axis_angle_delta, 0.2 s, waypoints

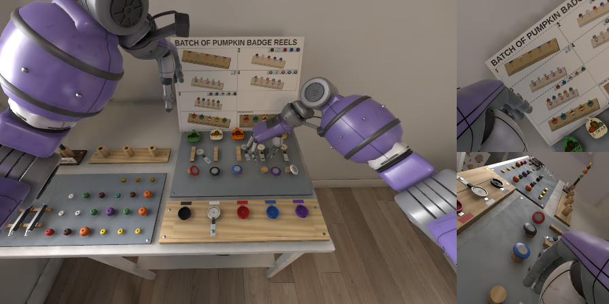R 533 -104 38, -1 0 -100, -2 100 0, 23, tips 15 28 124, 24 66 125, 6 66 125, -10 40 66. L 563 125 236, -1 0 -100, -100 0 1, 96, tips 15 12 123, 21 -106 124, 4 -106 125, -13 -107 122. Base. Head 0 50. Camera 177 0 476, 64 0 -77, 0 -100 0

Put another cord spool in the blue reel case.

right position: 1.3 -0.6 -0.2; rotation: -0.19 -0.96 -0.22 0.9; gripper: 2.4; thumb: 0.0 0.0 0.0; index: 0.0 -0.1 0.0; middle: 0.0 -0.1 0.0; ring: 0.0 0.0 0.0
left position: 0.0 0.0 0.0; rotation: -0.86 0.47 -0.20 0.1
base: 0.0 0.0 0.0
head: 0.1 0.0
